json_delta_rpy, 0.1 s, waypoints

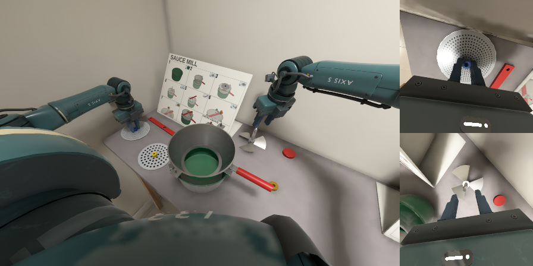R 567 25 129, 13 12 -98, 71 -71 1, 41. L 397 542 17, -2 4 -100, 99 -15 -2, 20. Base. Camera 101 38 478, 63 33 -70, 47 -88 0

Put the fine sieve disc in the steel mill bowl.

{"right": {"position": {"x": 0.4, "y": -0.3, "z": 0.4}, "rotation": {"roll": 0.1, "pitch": 0.5, "yaw": -0.2}}, "left": {"position": {"x": 0.2, "y": -0.4, "z": 7.5}, "rotation": {"roll": -0.1, "pitch": 0.1, "yaw": 0.1}, "grip": 0.00}, "base": {"forward": -0.1, "left": 0.2, "turn_left": 0.0}}
